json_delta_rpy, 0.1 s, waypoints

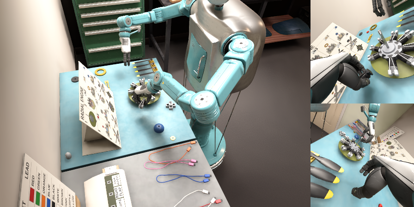R 455 -241 113, 0 0 -100, 26 97 0, 52, tips 15 13 124, 21 80 126, 4 80 125. L 444 96 83, -1 1 -100, -84 54 1, 18, tips 16 -31 124, 21 -64 125, 5 -64 125. Base. Camera 627 930 962, -20 -66 -72, -96 27 2

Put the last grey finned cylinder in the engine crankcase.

{"right": {"position": {"x": 0.1, "y": -0.2, "z": -0.1}, "rotation": {"roll": 0.1, "pitch": 0.4, "yaw": -0.5}, "grip": 0.53, "thumb": {"thumb_x": -0.1, "thumb_y": 0.4, "thumb_z": -0.1}, "index": {"index_x": -0.1, "index_y": 0.6, "index_z": 0.1}, "middle": {"middle_x": 0.0, "middle_y": -0.7, "middle_z": 0.0}}, "left": {"position": {"x": -14.9, "y": -61.5, "z": 6.5}, "rotation": {"roll": -0.1, "pitch": -0.5, "yaw": 11.0}, "grip": 0.04, "thumb": {"thumb_x": 2.5, "thumb_y": -23.6, "thumb_z": -8.3}, "index": {"index_x": -0.8, "index_y": 15.1, "index_z": -5.7}, "middle": {"middle_x": 0.2, "middle_y": 8.9, "middle_z": -3.3}}}
